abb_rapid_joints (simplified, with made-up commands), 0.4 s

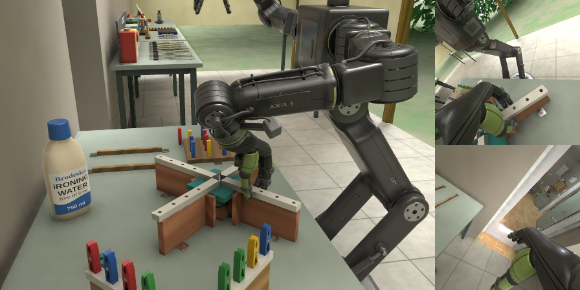R joints 101 81 -48 114 -87 107 -148, 353 -382 383, 0 0 -100, 100 0 0, 96, tips 15 -12 123, 21 106 124, 4 106 125, -13 107 122, -28 104 102. L joints 87 79 -97 83 118 -104 -126, 327 464 87, -2 3 -100, 67 74 1, 28, tips 15 -25 125, 24 -68 125, 6 -68 125, -10 -41 62, -22 -40 55. Torso joints 429. Base. Camera 456 1151 464, -7 -92 -38, -100 8 0
T_ROB_R: MoveAbsJ [101.1,81.0,-48.1,114.3,-86.7,106.6,-147.7], v10, fine, tool0;
T_ROB_R: g_MoveTo 96.0;
T_ROB_R: Set_thumb [14.9,-12.1,123.1];
T_ROB_R: Set_index [21.1,105.7,124.2];
T_ROB_R: Set_middle [3.9,106.3,125.3];
T_ROB_R: Set_ring [-12.5,106.7,121.6];
T_ROB_R: Set_little [-28.2,104.4,102.2];
T_ROB_L: MoveAbsJ [87.0,78.7,-96.6,83.0,118.4,-104.3,-126.0], v10, fine, tool0;
T_ROB_L: g_MoveTo 27.8;
T_ROB_L: Set_thumb [15.3,-25.3,124.5];
T_ROB_L: Set_index [23.5,-68.0,125.2];
T_ROB_L: Set_middle [6.3,-68.2,125.0];
T_ROB_L: Set_ring [-10.2,-40.8,61.7];
T_ROB_L: Set_little [-21.6,-39.9,55.4];
Set_torso [429.1];
Set_base [0.0,0.0,0.0];

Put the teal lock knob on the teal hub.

T_ROB_R: Set_thumb [14.9,-12.0,123.1];
T_ROB_L: MoveAbsJ [89.2,79.3,-94.5,83.8,118.8,-107.9,-123.8], v80, fine, tool0;
T_ROB_L: g_MoveTo 41.6;
T_ROB_L: Set_thumb [15.3,-18.8,124.5];
T_ROB_L: Set_index [23.5,-74.6,125.2];
T_ROB_L: Set_middle [6.3,-74.8,125.0];
T_ROB_L: Set_ring [-10.2,-40.6,65.0];
T_ROB_L: Set_little [-21.7,-40.0,58.0];
